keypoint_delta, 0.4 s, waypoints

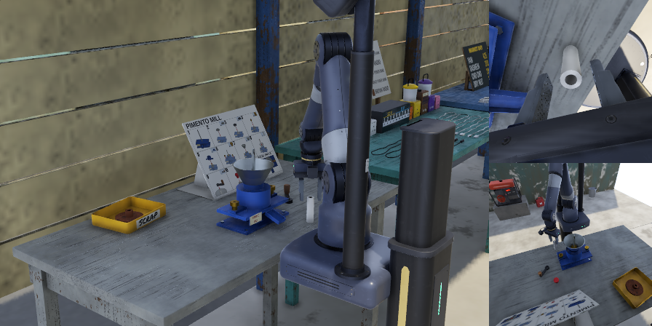R 212 730 1998, 0 100 0, 100 0 3, 47. Base. Camera 817, 0 29 96, 100 1 0

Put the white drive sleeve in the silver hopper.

R501514499498500502498500502 B500500500
